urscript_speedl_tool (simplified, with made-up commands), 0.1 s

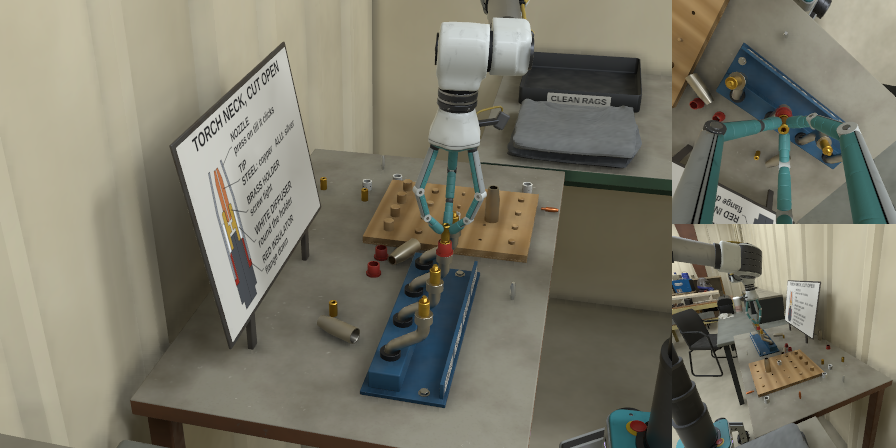R 162 692 1254, -3 100 0, -15 -1 -99, 9, tips 0 -10 199, 8 5 199, -11 7 199. Base. Camera 869, -1 48 88, 100 2 0

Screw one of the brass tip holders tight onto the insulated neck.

speedl(in_tool([-0.005, 0.005, -0.007, 0.07, -0.02, 2.32]), a=5)
rq_move(255)
set_thumb([0.000, 0.000, 0.000])
set_index([0.000, 0.000, 0.000])
set_middle([0.000, 0.000, 0.000])
set_base([0.000, 0.000, 0.00])
